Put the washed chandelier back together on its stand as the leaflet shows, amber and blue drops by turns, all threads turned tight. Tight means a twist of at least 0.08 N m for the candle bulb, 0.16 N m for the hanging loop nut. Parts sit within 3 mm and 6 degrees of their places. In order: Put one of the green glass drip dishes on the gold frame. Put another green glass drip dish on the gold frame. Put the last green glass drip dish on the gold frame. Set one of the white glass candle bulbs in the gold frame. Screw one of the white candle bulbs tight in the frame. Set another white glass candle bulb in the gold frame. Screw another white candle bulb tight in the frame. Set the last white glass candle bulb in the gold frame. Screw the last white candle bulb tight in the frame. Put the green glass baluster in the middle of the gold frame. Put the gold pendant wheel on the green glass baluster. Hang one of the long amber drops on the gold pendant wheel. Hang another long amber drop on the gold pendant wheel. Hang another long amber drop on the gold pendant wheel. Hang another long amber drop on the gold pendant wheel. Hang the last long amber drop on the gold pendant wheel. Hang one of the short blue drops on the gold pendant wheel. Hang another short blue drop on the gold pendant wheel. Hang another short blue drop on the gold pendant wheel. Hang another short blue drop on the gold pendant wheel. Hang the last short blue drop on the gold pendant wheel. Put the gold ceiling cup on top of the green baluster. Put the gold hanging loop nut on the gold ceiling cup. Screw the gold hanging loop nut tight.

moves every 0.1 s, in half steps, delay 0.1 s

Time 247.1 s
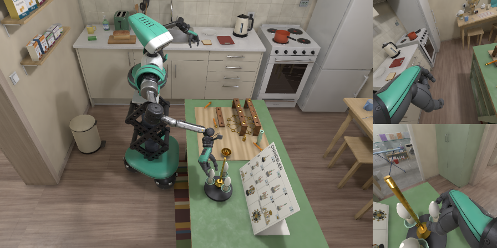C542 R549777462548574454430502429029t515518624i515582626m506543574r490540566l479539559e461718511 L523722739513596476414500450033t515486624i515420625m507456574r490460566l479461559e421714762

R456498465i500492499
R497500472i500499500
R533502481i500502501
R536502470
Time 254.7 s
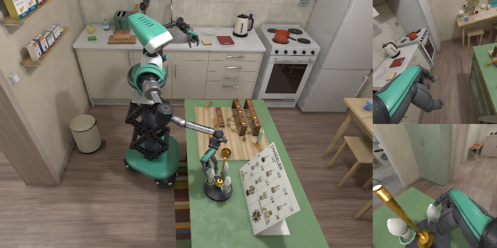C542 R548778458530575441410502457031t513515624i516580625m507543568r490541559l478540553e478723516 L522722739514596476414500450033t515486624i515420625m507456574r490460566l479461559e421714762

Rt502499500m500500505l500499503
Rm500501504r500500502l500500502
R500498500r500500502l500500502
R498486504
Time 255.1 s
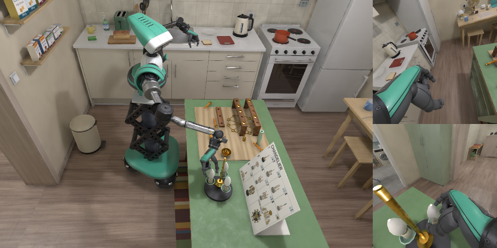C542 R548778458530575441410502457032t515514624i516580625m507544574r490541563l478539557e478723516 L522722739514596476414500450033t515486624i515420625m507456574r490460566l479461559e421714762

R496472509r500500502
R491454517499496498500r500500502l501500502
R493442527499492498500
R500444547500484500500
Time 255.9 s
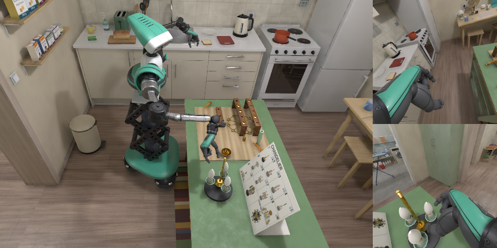C542 R552763477543574449423501437032t515514624i516580625m507544574r490541566l479539559e468718513 L522722740514596476414500449033t515486624i515420625m507456574r490460566l479461559e421714762

R551502591499460498500
R552506585499460498500
R555508581499460498500
R556510576501460497500e516496504
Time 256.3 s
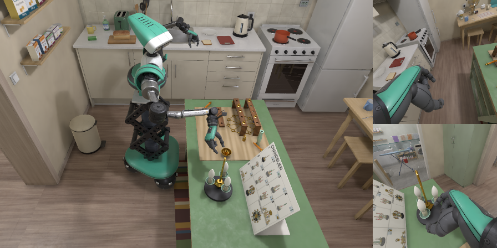C542 R563764496557573462443501418032t515514624i516580625m507544574r490541566l479539559e470719513 L522722739514596476414500450033t515486624i515420625m507456574r490460566l479461559e421714762

R560510574501460497500e520500507
R560510571499460498500e517504506
R561514568498460497500e521508508
R565514564499458494500
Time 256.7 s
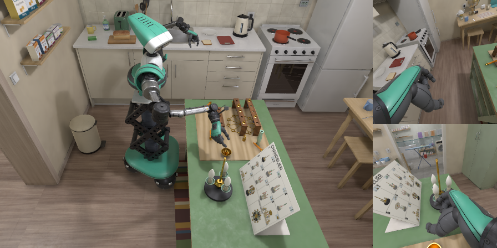C542 R576766511566572479468501405032t515514624i516580625m507544574r490541566l479539559e474720515 L522722739514596476414500450033t515486624i515420625m507456574r490460566l479461559e421714762

R567514563499458494500
R570514559500460496500
R574514559500460493500
R577514557500460493500
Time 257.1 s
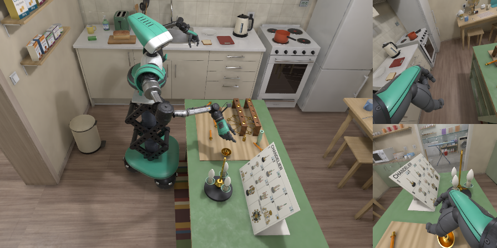C542 R591769524573569498496502400032t515514624i516580625m507544574r490541566l479539559e480722517 L522722739514596476414500450033t515486624i515420625m507456574r490460566l479461559e421714762

R580516553500460493500
R585516550502460492500e539510523
R588518548502462492500e541510527
R592516546502462492500e551512535
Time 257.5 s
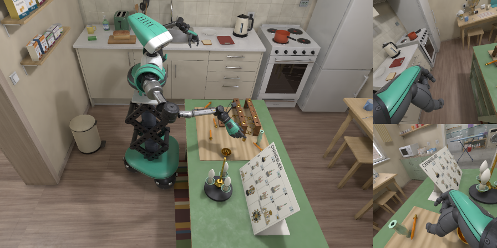C542 R608772536574565519524502403032t515514624i516580625m507544574r490541566l479539559e488724522 L522722739514596476414500449033t515486624i515420625m507456574r490460566l479461559e421714762

R593518540502464492500e552516541
R586516531502470492500
R570516524501476495500
R550514514
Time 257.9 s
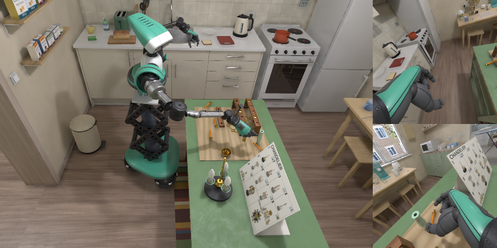C542 R625775544570561536545501411032t515514624i516580625m507544574r490541566l479539559e499728531 L522722740514596476414500449033t515486624i515420625m507456574r490460566l479461559e421714762

R533510508502496499500
R516506504
hold
R501500497
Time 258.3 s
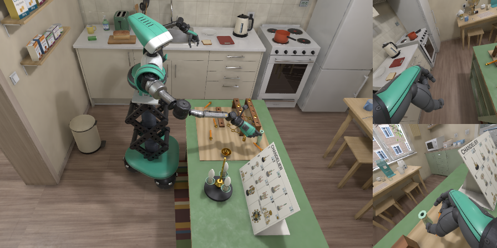C542 R629777546570561538547502412032t515514624i516580625m507544574r490541566l479539559e502729535 L522722740514596476414500450033t515486624i515420625m507456574r490460566l479461559e421714762

hold
hold
hold
R508506505t500501500
R516512511499500498500t501507500i500494500m500500499l500500499
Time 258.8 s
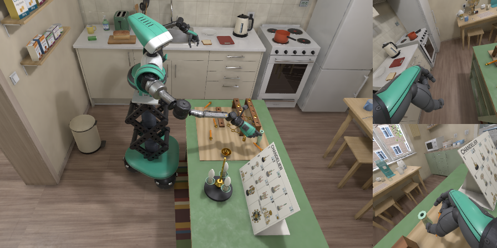C542 R630777546570561538546502411032t515514624i516580625m507544574r490541566l479539559e503729536 L522722739514596476414500450033t515486624i515420625m507456574r490460566l479461559e421714762

R525522518t500502500i499498500m499500500l499500500
R530528519t500504500i500496500l500501500
R532528518t500499500i499500500m500500501l500500501
R528524516
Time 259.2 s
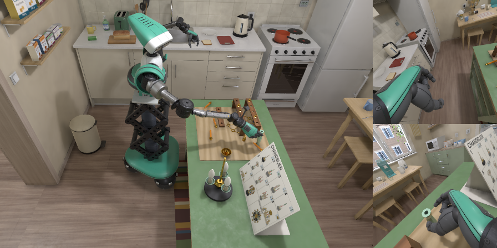C542 R635782549570560538547501412026t515518624i515576625m506544574r490541566l479539559e508732544 L522722740514596476414500449033t515486624i515420625m507456574r490460566l479461559e421714762

R520518511t500499500
R516514507
R508506502
hold
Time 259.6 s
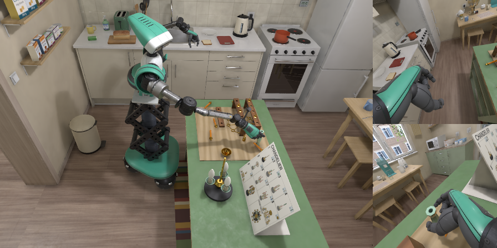C542 R639785551570560538547501412027t515517624i515576625m506544574r490541566l479539560e512734551 L522722740514596476414500449033t515486624i515420625m507456574r490460566l479461559e421714762

R500500500
hold
hold
Rt500505500i501495500
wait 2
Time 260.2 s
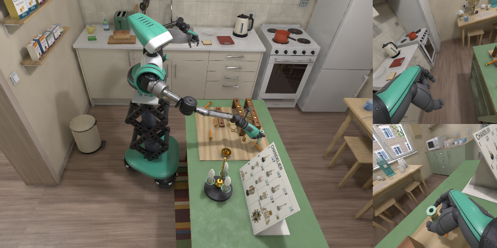C542 R639786551570560538546501411023t515521624i515573625m506544574r490541566l479539560e512734551 L522722740514596476414500450033t515486624i515420625m507456574r490460566l479461559e421714762

Rt500504500i500496500
Ri500496500
Rt500503500
Rt500504500i500496500
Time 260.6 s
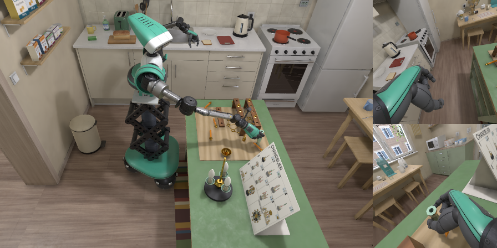C542 R639786551570560537546501411017t515524624i516569625m506544574r490541566l479539560e512734551 L522722739514596476414500450033t515486624i515420625m507456574r490460566l479461559e421714762

Ri500496500
Rt500504500i500496500
Rt500504500i500496500
Rt500504500i500496500
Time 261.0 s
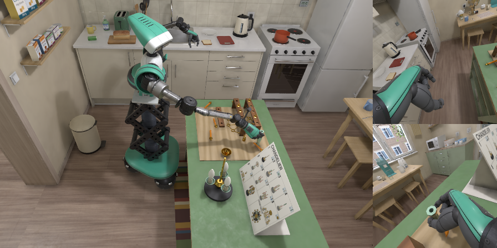C542 R639786551570560537546501411010t515528624i516564625m506544574r490541566l479539560e512734551 L522722739514596476414500450033t515486624i515420625m507456574r490460566l479461559e421714762

Rt500504500i500496500
Rt500503499i500496499
Rt500510497i501490497m500500497r500500498l500501498
Rt501517494i502484494r500500497l501500497
Rt502518494i503483494m500500497l501500497
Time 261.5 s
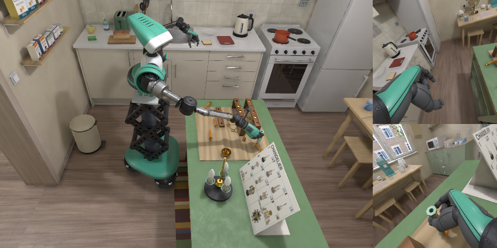C542 R639786551570560537546501411007t515531624i515562625m506544572r490541564l479539558e512734551 L522722739514596476414500450033t515486624i515420625m507456574r490460566l479461559e421714762

Rt502519494i503481493m500500497r500500497l501501497
Rm500500497r500500497l501500497
R500492500t502519494m500500497l500500498
R498480501i503481493m500500497r499500497l500500498
R500466500t502520493i503480492m500500497l500500498
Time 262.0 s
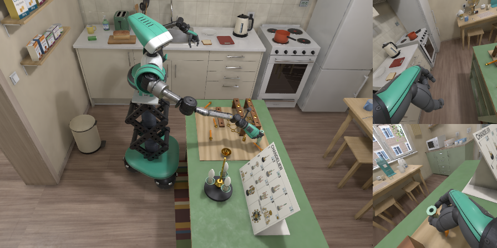C542 R639785551570561537546501411007t515531624i515562625m507544569r491541560l479539555e512734551 L522722739514596476414500450033t515486624i515420625m507456574r490460566l479461559e421714762

R500458500m500500497r500501497l500501498e496476481
R496454498m500500497l500501498e493474476
R490456494e489476469
R482460485500502500500t503520493m500501498r499501499l500501499e482480462
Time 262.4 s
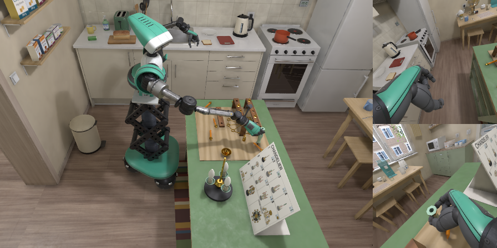C542 R639777551570560537546501411006t515531624i515562625m507544565r490541557l479541552e510729546 L522722740514596476414500450033t515486624i515420625m507456574r490460566l479461559e421714762

R472464477499504498500e474482455
R469470474499506498500e472486456
R472478480500506500500m500500499r500501499l500501499
R482488490
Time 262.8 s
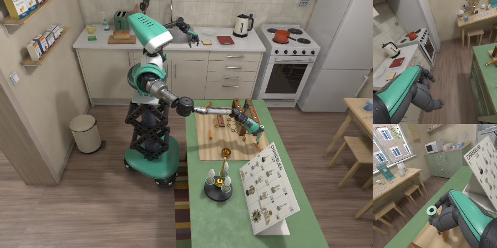C542 R633770547572560535543500410007t515531624i515562625m507545563r490542557l478541551e505726538 L522722739514596476414500450033t515486624i515420625m507456574r490460566l479461559e421714762

R492492495500502500500
hold
hold
hold
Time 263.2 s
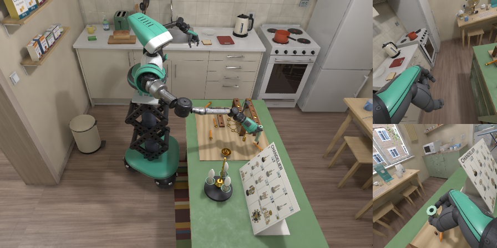C542 R632769546572560534542500409007t515531624i515562625m507545563r490543556l478542551e504726537 L522722740514596476414500450033t515486624i515420625m507456574r490460566l479461559e421714762

R490492492500504500500
R478484483500508500500
R463472468500514500500
R451462459502518499500
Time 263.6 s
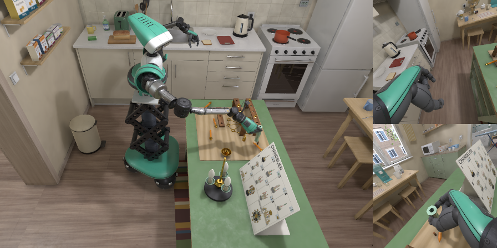C542 R629768543573560531539500408007t515531624i515562625m507545563r490543556l478542551e501725533 L522722740514596476414500450033t515486624i515420625m507456574r490460566l479461559e421714762

R441452447502524499500
R433446437501528502500
R430442432501530502500e452472458
R429440431500532500500e453472463
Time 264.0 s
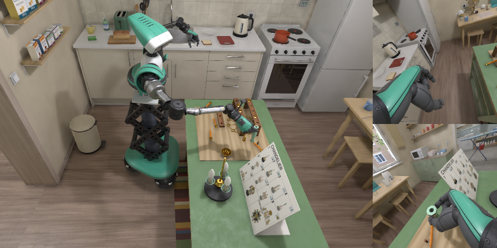C542 R617758531578560518522501402007t515531624i515562625m507545563r490543556l478542551e491721524 L522722739514596476414500450033t515486624i515420625m507456574r490460566l479461559e421714762

R431440429500534500500e457476470
R432440428501536502500e460480475
R431440427501536502500
R433440426500536500500
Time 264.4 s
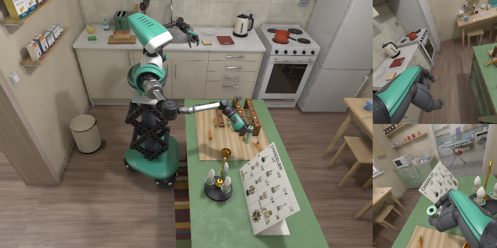C542 R605748518580560502501501400007t515531624i515562625m507545563r490543556l478542551e485717519 L522722739514596476414500450033t515486624i515420625m507456574r490460566l479461559e421714762

R436438426500536500500
R437438425501536502500
R439440424501536502500
R440440422500536500500
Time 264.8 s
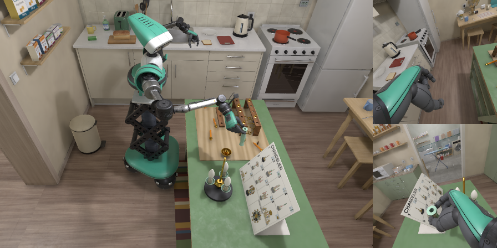C542 R590734501577561481474502403007t515531624i515562625m507545563r490543556l478542551e477714515 L522722739514596476414500450033t515486624i515420625m507456574r490460566l479461559e421714762

R440440422500536500500
R441440419501536502500
R443440420501534502500
R443442420500532500500
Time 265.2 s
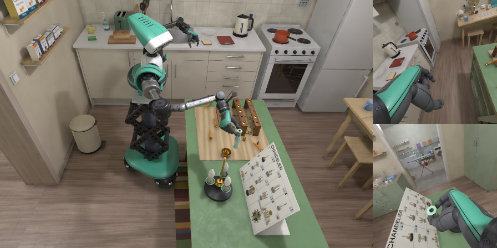C542 R578723484570562463451503413007t515531624i515562625m507545563r490543556l478542551e475712515 L522722739514596476414500450033t515486624i515420625m507456574r490460566l479461559e421714762

R445444419500532500500e496480498
R448448419498530501500e501482502
R456456429498524501500
R463472441500516500500
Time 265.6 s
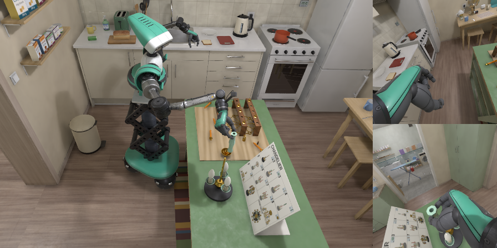C542 R567712467560562449434502425007t515531624i515562625m507545563r490543556l478542551e474709515 L522722739514596476414500450033t515486624i515420625m507456574r490460566l479461559e421714762

R473488458500510500500
R481502472
R492504486
R497502495
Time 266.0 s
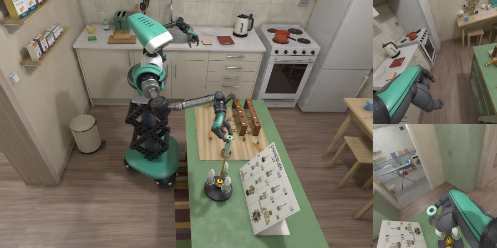C542 R562710458557562446430502429007t515531624i515562625m507545563r490543556l478542551e473709514 L522722739514596476414500450033t515486624i515420625m507456574r490460566l479461559e421714762

hold
hold
hold
R500506500
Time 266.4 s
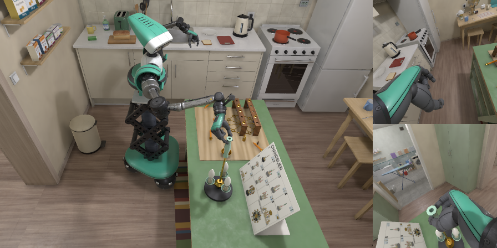C542 R562711458557562446430502429007t515531624i515562625m507545563r490543556l478542551e473709514 L522722739514596476414500450033t515486624i515420625m507456574r490460566l479461559e421714762

R499514498
R499520498499500503500
R500520500
R501518502
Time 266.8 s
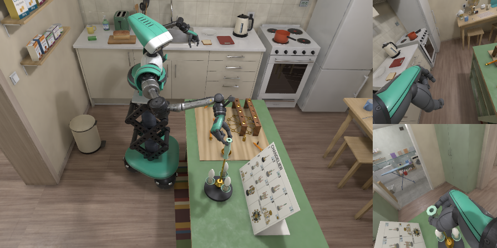C542 R562714458556562446430501429007t515531624i515562625m507545563r490543556l478542551e472710514 L522722739514596476414500450033t515486624i515420625m507456574r490460566l479461559e421714762

R499516503
R498510501
hold
hold
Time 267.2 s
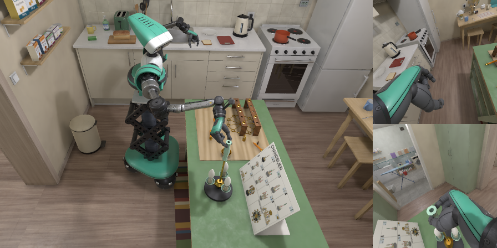C542 R562717458556562446430501429007t515531624i515562625m507545563r490543556l478542551e472711514 L522722739514596476414500450033t515486624i515420625m507456574r490460566l479461559e421714762

hold
hold
R500512500
R500526500
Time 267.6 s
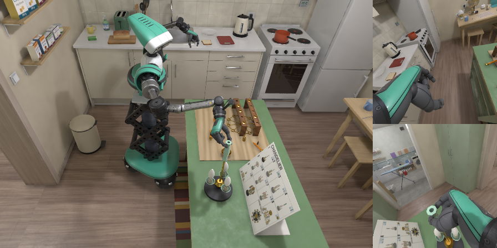C542 R562717458556562446430501429007t515531624i515562625m507545563r490543556l478542551e472711514 L522722739514596476414500450033t515486624i515420625m507456574r490460566l479461559e421714762

R498544501
R498554501499500498500
R498562501
R500564500
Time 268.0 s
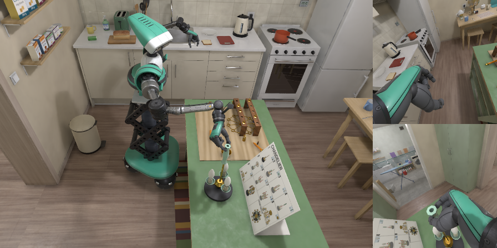C542 R562727458557562445430501429007t515531624i515562625m507545563r490543556l478542551e470713513 L522722739514596476414500450033t515486624i515420625m507456574r490460566l479461559e421714762

R498564501
R499564503
R499564503
R500564500
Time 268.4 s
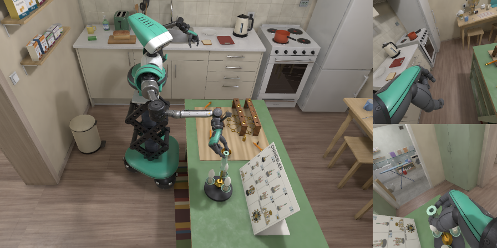C542 R562740458557562445430501429007t515531624i515562625m507545563r490543556l478542551e469715513 L522722739514596476414500450033t515486624i515420625m507456574r490460566l479461559e421714762

R500564500
R498564501
R499564503
R498562501
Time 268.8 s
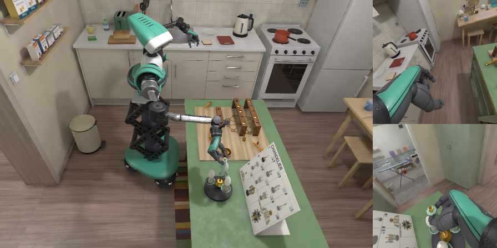C542 R562754458557562445430501429007t515531624i515562625m507545563r490543556l478542551e469718513 L522722739514596476414500450033t515486624i515420625m507456574r490460566l479461559e421714762

R500556500e506504503
R500546500e506502503
R501532502
R498524501t504520493
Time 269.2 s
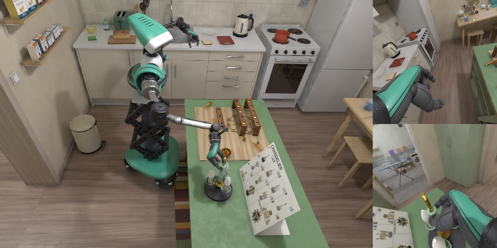C542 R562765458557562445430501429007t515531624i515562625m507545563r490543556l478542551e471719514 L522722739514596476414500450033t515486624i515420625m507456574r490460566l479461559e421714762

hold
hold
R498500501
hold
